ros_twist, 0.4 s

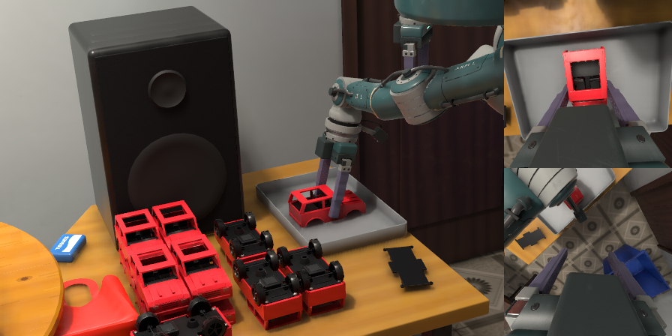R 294 -35 239, 0 0 -100, 0 -100 0, 80. L 446 65 27, 18 18 -97, 70 -71 0, 66. Camera -103 1465 767, 41 -82 -40, -90 -42 -7

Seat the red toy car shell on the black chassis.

right_twist: {linear: {x: 0.000, y: 0.000, z: 0.000}, angular: {x: 0.00, y: 0.00, z: 0.00}}
right_gripper: {position: 0.080}
left_twist: {linear: {x: 0.000, y: 0.000, z: 0.085}, angular: {x: 0.00, y: 0.00, z: -0.11}}
left_gripper: {position: 0.062}
